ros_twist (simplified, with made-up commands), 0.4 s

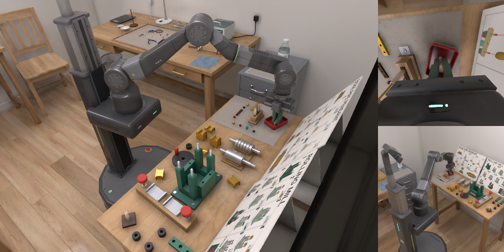R 755 181 20, 0 0 -100, 99 -16 0, 10. Base. Camera 900 -751 753, -42 64 -64, 87 49 -7

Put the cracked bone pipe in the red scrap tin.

twist: {linear: {x: 0.000, y: 0.000, z: 0.000}, angular: {x: 0.00, y: 0.00, z: 0.00}}
gripper: {position: 0.022}
cmd_vel: {linear: {x: 0.000, y: 0.000}, angular: {z: 0.000}}
